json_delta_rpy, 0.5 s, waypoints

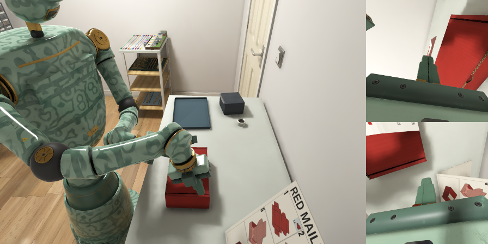R 659 -129 985, 33 9 -94, 89 30 34, 0. L 542 -29 1001, 90 30 -31, -30 -10 -95, 0. Base. Camera 772 -527 1552, -30 74 -60, 93 36 -3

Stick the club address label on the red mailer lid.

{"right": {"position": {"x": 0.3, "y": -0.1, "z": -0.2}}, "left": {"position": {"x": 0.5, "y": 0.1, "z": -0.2}}, "base": {"forward": 4.9, "left": 5.1, "turn_left": 0.0}}
